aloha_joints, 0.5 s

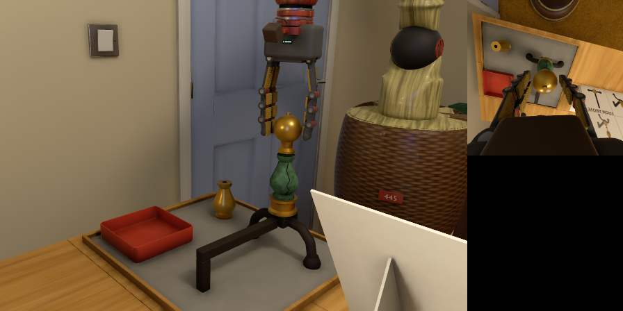R joints 17 9 33 85 0 53 167, 581 -168 262, 0 0 -100, 7 100 0, 62. Torso joints 266. Camera 1298 69 428, -86 -42 -29, -44 90 3
[0.299, 0.157, 0.570, 1.488, 0.000, 0.920, 2.914, 0.47, 0.266]

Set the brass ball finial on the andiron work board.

[0.299, 0.159, 0.568, 1.486, 0.001, 0.924, 2.921, 0.29, 0.266]
